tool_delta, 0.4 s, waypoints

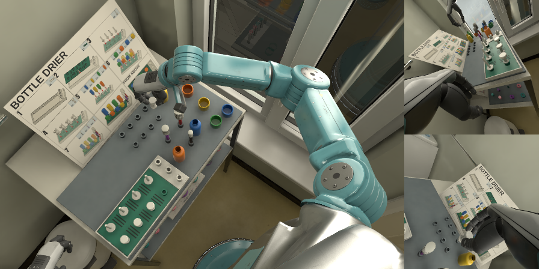R -132 856 428, 0 100 0, -97 0 22, 16, tips 15 29 124, 21 60 125, 5 59 125. L -348 952 20, 0 100 0, -11 0 -99, 30, tips 15 -24 125, 21 -69 126, 4 -69 125. Base. Camera 1035, 1 93 36, 100 -1 0

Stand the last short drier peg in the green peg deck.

R644448538500501491485t500504499i500498500m500498499 L500500500500500500501t500500500i500500500m500500500
